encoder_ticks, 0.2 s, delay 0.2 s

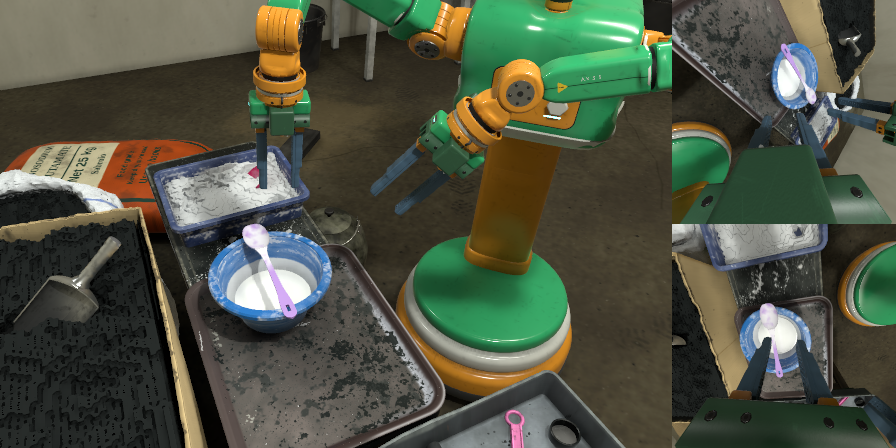R joints -31 131 21 89 121 -76 -18, 370 -329 644, 3 -6 -100, -53 84 -7, 36. L joints 114 4 -107 92 109 -37 96, 360 -155 653, 15 -61 -78, 15 -77 62, 36. Torso joints 432. Camera 974 13 1118, -72 -29 -63, -38 92 0
1698,3537,2290,3064,3429,1187,1848,36,3350,2094,827,3096,3288,1632,3142,36,432

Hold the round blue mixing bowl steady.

1545,3607,2375,2872,3451,1193,1654,36,3259,2039,696,3049,2975,1919,3427,36,432
